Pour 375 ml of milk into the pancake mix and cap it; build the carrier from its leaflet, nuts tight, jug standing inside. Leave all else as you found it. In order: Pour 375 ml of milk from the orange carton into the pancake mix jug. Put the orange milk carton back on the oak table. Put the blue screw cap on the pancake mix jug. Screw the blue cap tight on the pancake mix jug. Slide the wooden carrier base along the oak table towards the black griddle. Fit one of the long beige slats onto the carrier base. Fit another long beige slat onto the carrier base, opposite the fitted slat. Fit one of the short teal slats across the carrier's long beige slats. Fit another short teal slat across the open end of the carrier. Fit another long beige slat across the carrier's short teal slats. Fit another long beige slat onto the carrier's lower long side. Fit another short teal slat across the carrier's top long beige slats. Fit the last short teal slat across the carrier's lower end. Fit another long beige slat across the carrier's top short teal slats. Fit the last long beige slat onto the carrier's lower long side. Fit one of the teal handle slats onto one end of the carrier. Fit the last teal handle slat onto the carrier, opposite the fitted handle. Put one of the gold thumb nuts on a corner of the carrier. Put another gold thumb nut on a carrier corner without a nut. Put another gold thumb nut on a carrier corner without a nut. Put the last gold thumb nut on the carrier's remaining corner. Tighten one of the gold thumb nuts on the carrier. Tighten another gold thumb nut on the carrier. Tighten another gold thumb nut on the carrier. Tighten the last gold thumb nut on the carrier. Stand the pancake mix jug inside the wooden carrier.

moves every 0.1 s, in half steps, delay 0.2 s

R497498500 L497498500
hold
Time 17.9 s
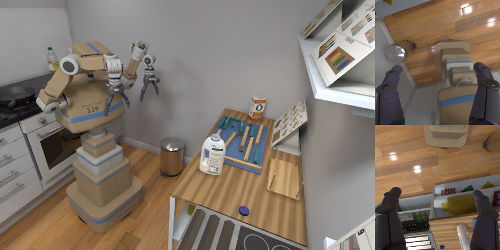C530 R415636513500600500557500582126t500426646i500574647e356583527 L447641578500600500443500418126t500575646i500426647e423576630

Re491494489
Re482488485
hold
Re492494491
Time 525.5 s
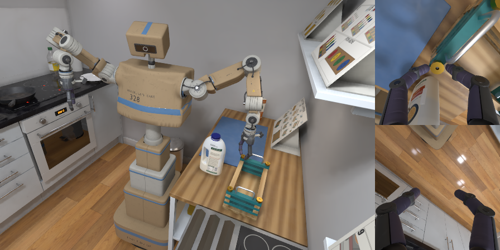C530 R361628501500600500534500406062t500460646i500539647e335557548 L591679487500600500532500405028t500523646i500478647e586568524

Lt500495500i500505500
hold
Lt500495500i500505500
L499496502500502500500t500500499i500505500
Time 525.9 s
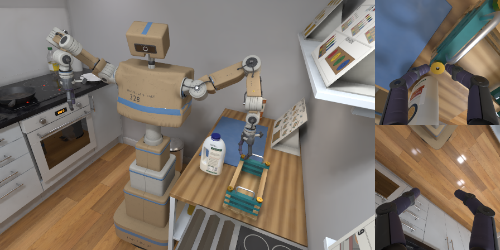C530 R361628501500600500534500406062t500460646i500539647e335557548 L591679487500600500532500405025t500521646i500480647e586568524

Lt500492497i500511496
L499498502500508500500t500479491i500529486
L499498502500538500500t500468483i500543472
L500498503500570500500t500467481i500545468e498500499
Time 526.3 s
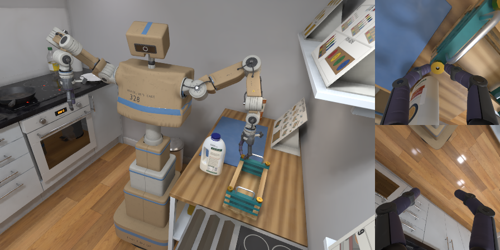C530 R361628501500600500534500406062t500460646i500539647e335557548 L591679487500600500531500405020t500519646i500482647e586568524

L500498503498588499500t500467481i500546468
L500496503498590499500
L500496503500592500500
L500498503500592500500
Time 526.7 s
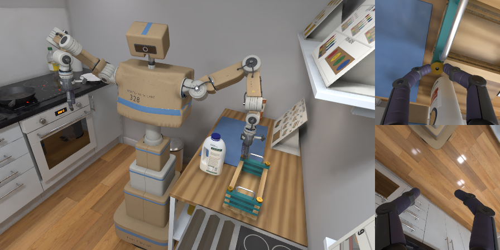C530 R361628501500600500534500406062t500460646i500539647e335557548 L591679486500600500483500401017t500517645i500483646e586568524

L500496503500592500500
L500496503500592500500
L499498502500590500500
L499496502499586502500
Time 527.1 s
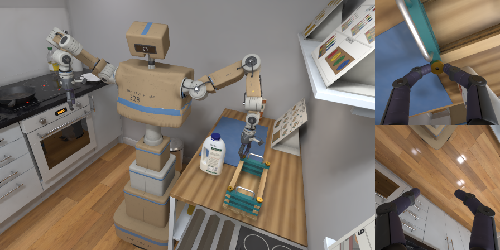C530 R361628501500600500534500406062t500460646i500539647e335557548 L591679487500600500426500433017t500517645i500483646e585566522

L499496502499558502500
hold
hold
hold
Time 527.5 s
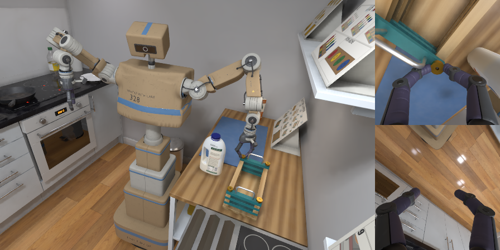C530 R361628501500600500534500406062t500460646i500539647e335557548 L591679487500600500403500475017t500517645i500483646e584564520

Lt500483493i500526488
L500494500498490499500t500501500i500501500
L500494500498454499500t500502500i500498500e505506509
L499496502500414500500t500504500i500496500
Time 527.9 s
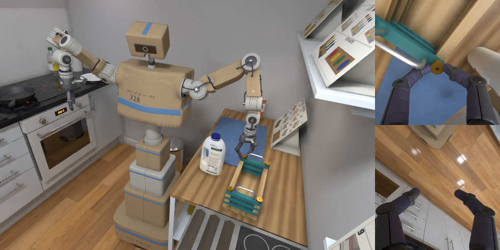C530 R361628501500600500534500406062t500460646i500539647e335557548 L591679487500600500403500475018t500517645i500483646e584564520

L499498504500394500500
L499498504500386500500
L499496502500388500500
L499496502500386500500i500499500
